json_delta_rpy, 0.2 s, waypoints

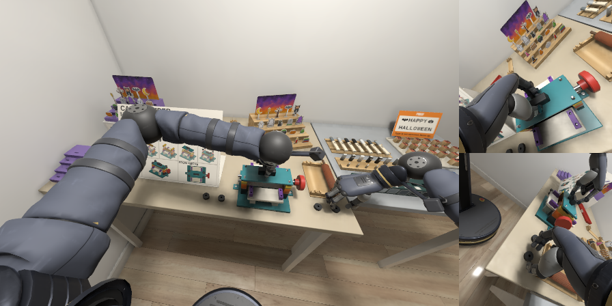R 489 -282 39, -1 0 -100, -11 99 0, 36, tips 15 22 124, 24 72 125, 6 72 125, -10 40 67, -21 39 60. L 510 -20 117, 2 -3 -100, -99 -12 -2, 12, tips 15 -33 125, 24 -60 126, 7 -60 126, -10 -43 56, -22 -42 51. Base. Camera 132 20 522, 72 18 -67, 25 -97 0

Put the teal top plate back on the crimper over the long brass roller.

{"right": {"position": {"x": -0.4, "y": 0.2, "z": 0.1}, "rotation": {"roll": 0.0, "pitch": -0.1, "yaw": 0.0}, "thumb": {"thumb_x": -0.1, "thumb_y": -0.1, "thumb_z": 0.0}, "index": {"index_x": 0.1, "index_y": -0.2, "index_z": 0.1}, "middle": {"middle_x": 0.0, "middle_y": -0.3, "middle_z": 0.1}, "ring": {"ring_x": 0.0, "ring_y": 0.0, "ring_z": 0.1}, "little": {"little_x": 0.2, "little_y": 0.0, "little_z": 0.1}}, "left": {"position": {"x": -0.9, "y": -0.5, "z": -1.2}, "rotation": {"roll": 0.0, "pitch": -0.1, "yaw": 0.0}, "grip": 0.00, "thumb": {"thumb_x": 2.8, "thumb_y": -24.1, "thumb_z": -9.1}, "index": {"index_x": -2.9, "index_y": 14.7, "index_z": -5.3}, "middle": {"middle_x": -1.0, "middle_y": 11.0, "middle_z": -4.6}, "ring": {"ring_x": -0.2, "ring_y": 0.1, "ring_z": -0.3}, "little": {"little_x": 0.5, "little_y": 0.4, "little_z": 0.3}}, "base": {"forward": 0.1, "left": 0.0, "turn_left": 0.0}}
